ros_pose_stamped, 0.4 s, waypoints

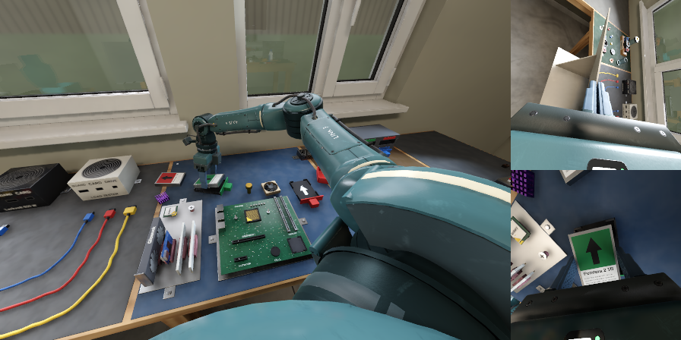R 570 -249 41, -3 14 -99, 59 -80 -13, 69. L 245 545 437, 71 27 -65, 66 -56 50, 2. Base. Head -42 38. Camera 94 -57 463, 59 -52 -62, -67 -75 0
right_pose: {position: {x: 0.5698, y: -0.2491, z: 0.0409}, orientation: {x: -0.948, y: -0.309, z: -0.008, w: 0.071}}
right_gripper: {position: 0.0693}
left_pose: {position: {x: 0.2451, y: 0.5450, z: 0.4370}, orientation: {x: 0.781, y: 0.463, z: 0.413, w: 0.073}}
left_gripper: {position: 0.0023}
base: {forward: 0.0000, left: 0.0000, turn_left: 0.000}
head: {pan: -0.729, tilt: 0.665}

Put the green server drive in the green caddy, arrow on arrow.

right_pose: {position: {x: 0.5714, y: -0.2484, z: 0.0392}, orientation: {x: -0.949, y: -0.307, z: -0.005, w: 0.072}}
right_gripper: {position: 0.0598}
left_pose: {position: {x: 0.2444, y: 0.5446, z: 0.4380}, orientation: {x: 0.780, y: 0.463, z: 0.414, w: 0.075}}
left_gripper: {position: 0.0003}
base: {forward: 0.0001, left: 0.0000, turn_left: 0.000}
